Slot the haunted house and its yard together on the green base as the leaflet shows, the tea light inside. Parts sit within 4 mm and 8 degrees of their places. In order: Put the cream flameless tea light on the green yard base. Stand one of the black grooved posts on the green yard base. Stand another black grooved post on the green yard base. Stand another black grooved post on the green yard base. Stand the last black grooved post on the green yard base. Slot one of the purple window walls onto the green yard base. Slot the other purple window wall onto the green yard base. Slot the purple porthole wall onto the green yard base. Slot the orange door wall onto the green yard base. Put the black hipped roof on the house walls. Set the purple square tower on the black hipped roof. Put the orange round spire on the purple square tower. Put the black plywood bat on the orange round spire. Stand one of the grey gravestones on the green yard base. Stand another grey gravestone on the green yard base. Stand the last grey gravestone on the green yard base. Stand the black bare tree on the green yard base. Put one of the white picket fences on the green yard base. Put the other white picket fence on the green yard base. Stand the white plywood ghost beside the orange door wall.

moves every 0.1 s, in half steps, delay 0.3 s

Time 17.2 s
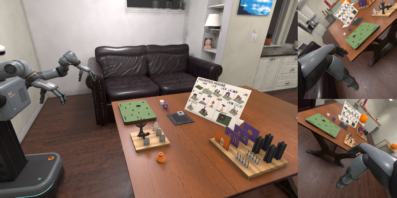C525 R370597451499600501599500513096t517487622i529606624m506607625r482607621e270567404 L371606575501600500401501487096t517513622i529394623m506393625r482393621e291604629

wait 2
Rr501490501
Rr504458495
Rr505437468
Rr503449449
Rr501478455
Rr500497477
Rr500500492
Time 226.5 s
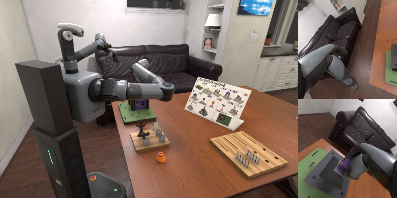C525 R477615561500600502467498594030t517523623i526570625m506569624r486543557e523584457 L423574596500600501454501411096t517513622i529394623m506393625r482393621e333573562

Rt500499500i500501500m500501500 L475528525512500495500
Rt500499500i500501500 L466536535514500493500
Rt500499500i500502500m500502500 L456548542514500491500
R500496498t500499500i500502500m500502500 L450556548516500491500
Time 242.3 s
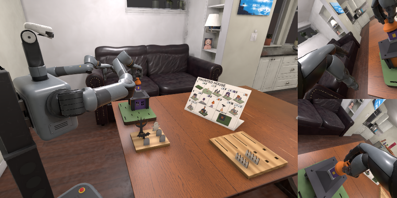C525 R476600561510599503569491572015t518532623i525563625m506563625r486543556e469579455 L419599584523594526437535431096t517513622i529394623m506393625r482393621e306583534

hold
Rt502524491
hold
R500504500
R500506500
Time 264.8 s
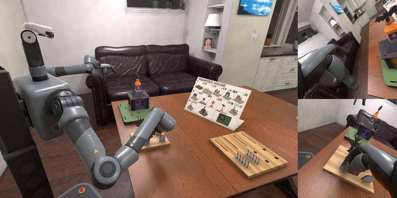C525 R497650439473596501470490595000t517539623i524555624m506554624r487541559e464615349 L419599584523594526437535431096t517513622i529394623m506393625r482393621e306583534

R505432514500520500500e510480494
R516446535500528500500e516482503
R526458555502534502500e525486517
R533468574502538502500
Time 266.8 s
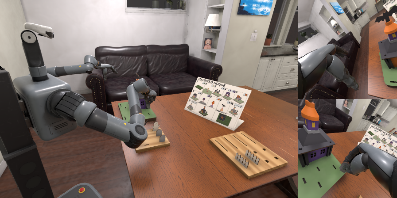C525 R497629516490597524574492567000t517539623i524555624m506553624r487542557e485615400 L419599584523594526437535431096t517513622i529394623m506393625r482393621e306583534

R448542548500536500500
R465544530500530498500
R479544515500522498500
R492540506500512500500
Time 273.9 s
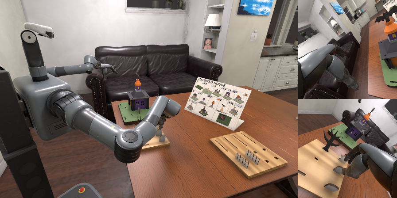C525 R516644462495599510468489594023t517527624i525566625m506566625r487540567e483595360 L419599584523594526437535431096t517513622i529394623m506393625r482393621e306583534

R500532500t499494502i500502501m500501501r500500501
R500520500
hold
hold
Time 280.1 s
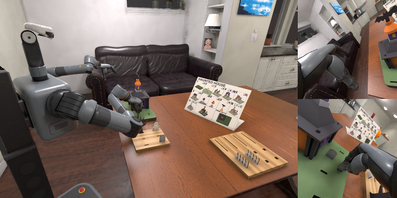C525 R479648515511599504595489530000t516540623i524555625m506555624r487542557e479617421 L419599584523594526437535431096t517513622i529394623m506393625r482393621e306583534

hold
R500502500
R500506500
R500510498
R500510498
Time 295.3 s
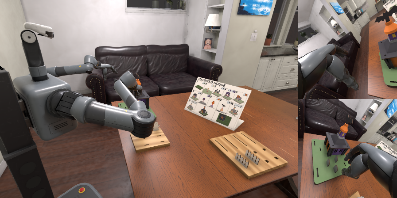C525 R476615500493599515540489591026t517526623i525568625m506568625r487540566e494588384 L419599584523594526437535431096t517513622i529394623m506393625r482393621e306583534

R523498443498464496500
R522502445498464494500
R520506447498466494500
R518510449498466496500
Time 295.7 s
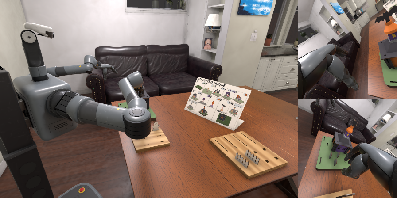C525 R481612487493599511516490598026t517526623i525568625m506568625r487540566e490577368 L419599584523594526437535431096t517513622i529394623m506393625r482393621e306583534

R518518455498466496500
R516526463498466494500
R511534470500464494500
R507538480500468496500
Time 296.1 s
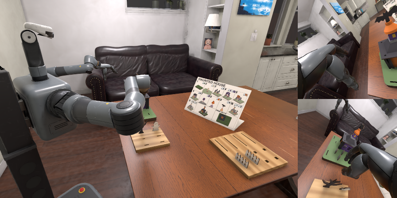C525 R485613475494599509489490599026t517526623i525568625m506568625r487540566e484565358 L419599584523594526437535431096t517513622i529394623m506393625r482393621e306583534

R504538490500480498500
R502532498
R498518500
R498506500
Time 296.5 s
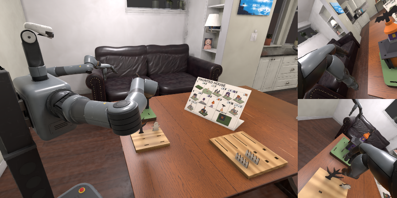C525 R487620469495600509464490593026t517526623i525568625m506568625r487540566e483566357 L419599584523594526437535431096t517513622i529394623m506393625r482393621e306583534

hold
hold
R502508496t500502500i500497500m500496500
R502516492t500503500i500498500m500497499
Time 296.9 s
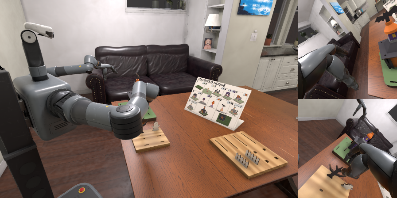C525 R487624469495600509461490592026t517526623i525568625m506568625r487540566e483569357 L419599584523594526437535431096t517513622i529394623m506393625r482393621e306583534

R502522494t501515496i499492498m500492497r500500499
R500526498t500503500i500497500m500499500r500500501
R500530500t501508498i500495499m500495499r500500499
R500530500t499495502i500501501m500502501r500500501
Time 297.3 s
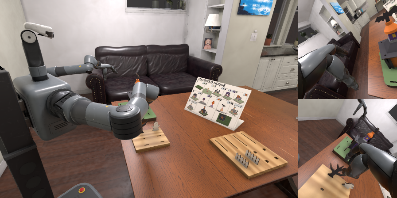C525 R487626468495600509462490592022t517527623i525566625m506565625r487540566e483569357 L419599584523594526437535431096t517513622i529394623m506393625r482393621e306583534

R500530500
R500530500500500500500
R500530500i500501500
R500528500t500499500
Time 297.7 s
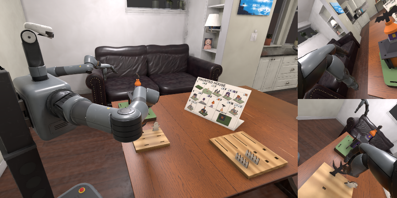C525 R487632468495600509461490592010t517535622i525561624m506561624r487540566e484572357 L419599584523594526437535431096t517513622i529394623m506393625r482393621e306583534

R500516500
hold
hold
hold
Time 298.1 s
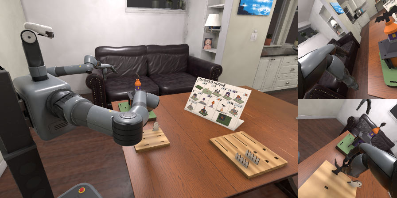C525 R488638468495600509461490592017t516530624i525563625m506563624r487540567e484576357 L419599584523594526437535431096t517513622i529394623m506393625r482393621e306583534

hold
Rt500505500i500495500m500496500
hold
Rt500505500i500495500m500495500
Rt500505500i500495500m500495500
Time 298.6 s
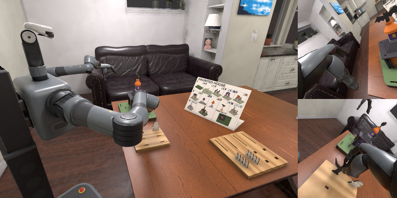C525 R487639468495600509461490592017t516530623i525563625m506563624r487540567e484576357 L419599584523594526437535431096t517513622i529394623m506393625r482393621e306583534

Rt500504500i500495500m500496500
Rt500504500i499495500m500495500
Rt501500500i500499500m500495500
Rt501507498i500496498m500498499
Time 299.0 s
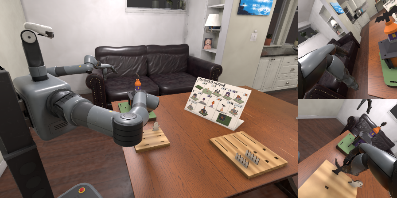C525 R487639468495600509462490592004t516536624i524557625m506557624r487540567e484576357 L419599584523594526437535431096t517513622i529394623m506393625r482393621e306583534

R500502500t503521491i499489495m500493495r500500498
Rt504533484i499483492m500488492r500500497
Rt505535481i498481491m500485491r500500497
Rt505534482r500500497
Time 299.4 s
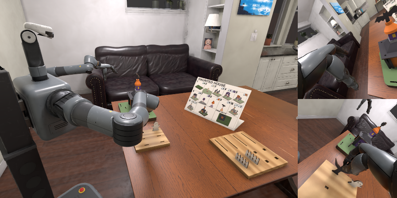C525 R487639468495600509461490592001t517537624i524555625m506554625r487540567e484576357 L419599584523594526437535431096t517513622i529394623m506393625r482393621e306583534

Rr500500497
Rr500500497
Rr500500497
R500492500
R500480498r500501497e500484502
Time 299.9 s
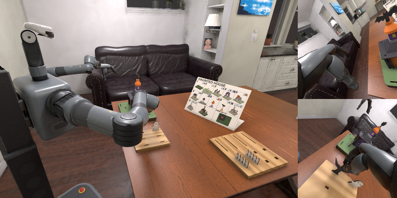C525 R487639468495600509462490592000t516540623i524555625m506554624r487540562e484576357 L419599584523594526437535431096t517513622i529394623m506393625r482393621e306583534

R500468500500504500500e496472496
R500460502500510500500e494466496
R500462510500518500500m500484491r500501499e496470500
R503470520500528500500
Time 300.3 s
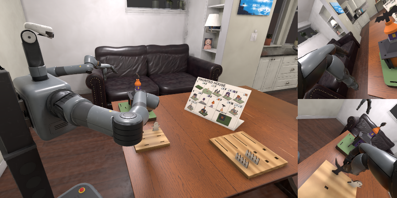C525 R487637468495600509462490592000t516540623i524555625m506554624r487540559e484575357 L419599584523594526437535431096t517513622i529394623m506393625r482393621e306583534

R505480532500534500500
R506484540500534500500
R506486546500534500500
R506486550500534500500
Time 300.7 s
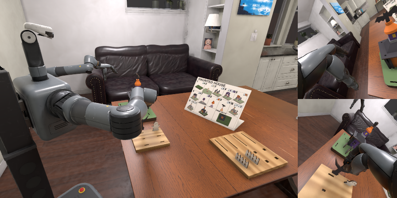C525 R488630470496600509474491596000t516540623i524555625m506554624r487542557e483569357 L419599584523594526437535431096t517513622i529394623m506393625r482393621e306583534

R508488554502536498500
R509490556502536498500
R509492556502536498500
R511492559500536498500
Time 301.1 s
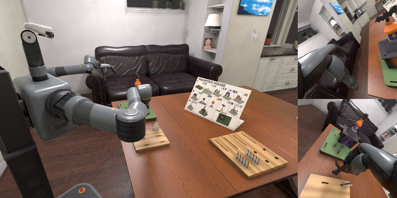C525 R490627480499600508500492600000t516540623i524555625m506554624r487542557e487576362 L419599584523594526437535431096t517513622i529394623m506393625r482393621e306583534

R509494558500536498500
R509496558500534500500
R511498557500534500500
R511498557500536498500
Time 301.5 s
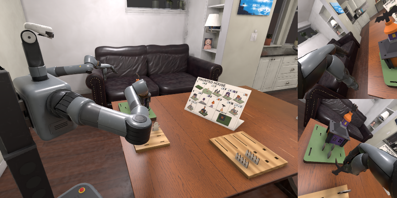C525 R492625492502600508526491596000t516540623i524555625m506554624r487542557e491588374 L419599584523594526437535431096t517513622i529394623m506393625r482393621e306583534

R509500556500536498500
R509500556500534498500
R510502554500534500500
R510502554500536500500t507533483i498480491r500501499e491504578
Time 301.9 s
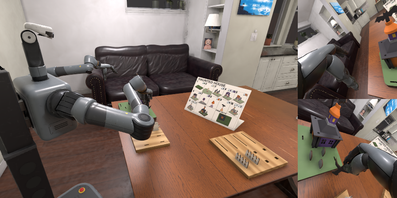C525 R495624504504600507550492586000t516540623i524555625m506554624r487542557e493595391 L419599584523594526437535431096t517513622i529394623m506393625r482393621e306583534

R508504552500536498500
R508504548500534498500
R508508544500534498500
R508510540500536498500
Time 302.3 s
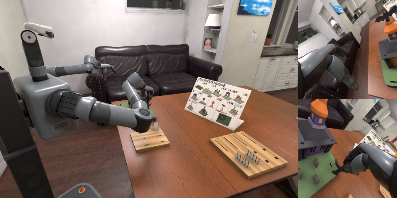C525 R497625516506600505571492570000t516539623i524555625m506554624r487542557e492598408 L419599584523594526437535431096t517513622i529394623m506393625r482393621e306583534

R505514532500534500500
R501520520502526500500
R500524510502518498500
R502524502
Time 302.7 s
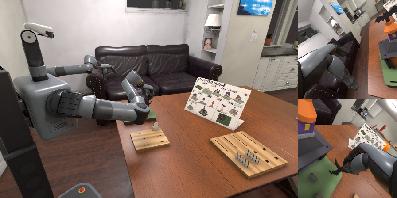C525 R499626526508600503587492549000t517539623i524555625m506554624r486543556e488598424 L419599584523594526437535431096t517513622i529394623m506393625r482393621e306583534

R500518500500502500500
hold
R500502500
hold
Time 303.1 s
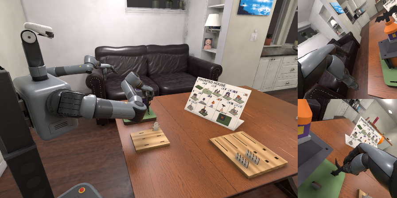C525 R499631529509600502593491536000t517539623i524555625m506554624r486543556e484600429 L419599584523594526437535431096t517513622i529394623m506393625r482393621e306583534

hold
R502502496502500500500
R502504496
R502504494504502500500
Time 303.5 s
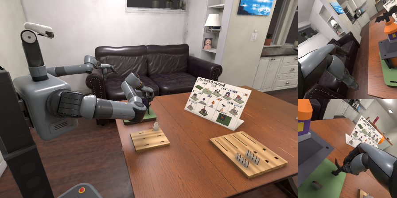C525 R499632529509600502593491536000t517539623i524555625m506554624r486543556e484601429 L419599584523594526437535431096t517513622i529394623m506393625r482393621e306583534

R502506494
R502508496
R500510500
R500512500
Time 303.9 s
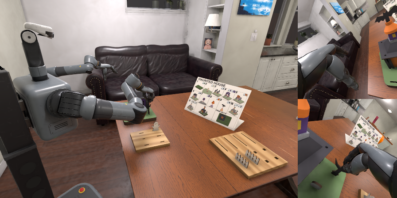C525 R499633528509600504593490535000t517539623i524555625m506554624r486543556e484601428 L419599584523594526437535431096t517513622i529394623m506393625r482393621e306583534

R500512500
hold
R500502500
Re504494498
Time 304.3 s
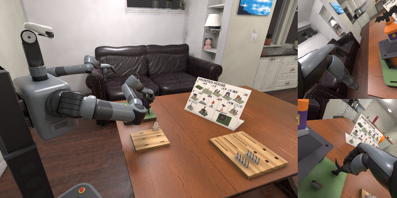C525 R500635528509600504593490535000t517539623i524555625m506554624r486543556e484603427 L419599584523594526437535431096t517513622i529394623m506393625r482393621e306583534

hold
hold
hold
hold
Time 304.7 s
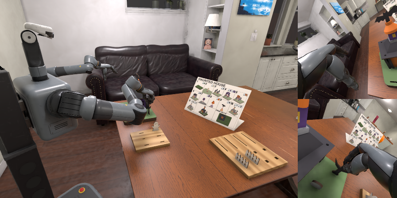C525 R500636528509600504593490535000t517539623i524555625m506554624r486543556e484602427 L419599584523594526437535431096t517513622i529394623m506393625r482393621e306583534

R500504500
R500508500
R500510500
R500508500
hold
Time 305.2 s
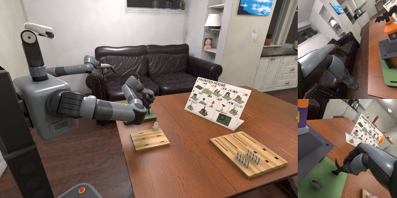C525 R500636528509600504593490535000t517539623i524555625m506554624r486543556e485602427 L419599584523594526437535431096t517513622i529394623m506393625r482393621e306583534

hold
Rt504525488i499485493m500488493 L488500501500492500500
R500498500t501509497i500495498m500496498 L472500503500484500500
Rt500499500i500501500m500501500 L452500504500480500500
